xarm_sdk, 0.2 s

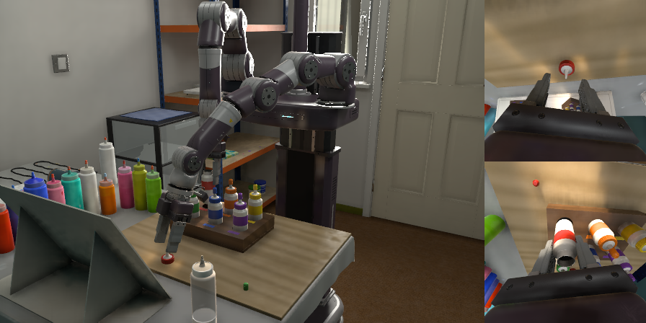R 368 -89 138, 17 6 -98, -31 95 1, 40. L 644 -9 63, 32 -11 -94, 32 95 0, 56. Base. Camera 1358 728 597, -78 -54 -30, -57 82 -1
right.set_servo_cartesian([367.8, -89.1, 137.6, 179.7, 10.6, -162.1])
right.set_gripper_position(364)
left.set_servo_cartesian([643.5, -9.2, 63.0, 180.0, 19.6, 161.1])
left.set_gripper_position(506)
base.move(0.0, 0.0, 0.0)

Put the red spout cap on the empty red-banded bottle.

right.set_servo_cartesian([368.7, -88.0, 127.8, 179.7, 10.6, -162.1])
right.set_gripper_position(267)
left.set_servo_cartesian([642.6, -8.9, 41.8, 180.0, 19.5, 161.1])
left.set_gripper_position(416)
base.move(0.1, -0.1, 0.0)
